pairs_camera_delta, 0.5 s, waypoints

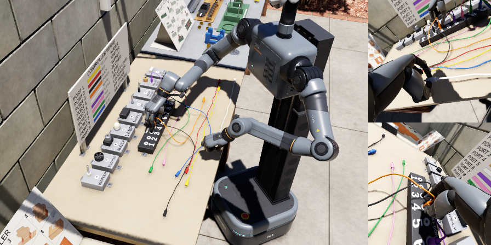R -144 -1 1944, -9 82 56, -70 35 -62, 10, tips 17 33 122, 25 60 125, 6 59 124, -14 42 56. L 125 127 1843, -5 65 76, 100 2 4, 0, tips 16 -34 107, 25 -55 108, 6 -45 64, -14 -43 57. Base. Camera 1361, 3 -75 -66

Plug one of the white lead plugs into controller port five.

R: position x=+17 y=-82 z=-91 rotation rx=+3.3 ry=-5.2 rz=+0.8 grip=+15 thumb thumb_x=-1 thumb_y=-7 thumb_z=+1 index index_x=+1 index_y=+8 index_z=-1 middle middle_x=+0 middle_y=+9 middle_z=+0 ring ring_x=+0 ring_y=-2 ring_z=+10 | L: position x=-50 y=-78 z=-46 rotation rx=+30.4 ry=+6.0 rz=+6.4 grip=+1 thumb thumb_x=+3 thumb_y=-10 thumb_z=-4 index index_x=-1 index_y=+9 index_z=-5 middle middle_x=+0 middle_y=+0 middle_z=+0 ring ring_x=+0 ring_y=+0 ring_z=+0 | base forward=+0 left=+0 turn_left=+0.0
